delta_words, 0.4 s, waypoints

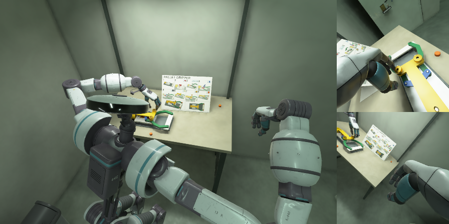R 407 689 613, 0 100 0, -1 0 100, 28, tips 22 33 153, 34 82 155, 9 82 154. L -183 971 1150, 1 100 1, -97 1 26, 36, tips 20 -32 153, 34 -91 156, 9 -85 154. Base. Camera 1075, -4 67 74, 100 6 0

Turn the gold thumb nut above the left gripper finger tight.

R right 1 down 1 open 1t500500500m500500500 L left 5 down 1 near 37 tipaway 0 close 3t501501500i500510498m500500500 B500500500
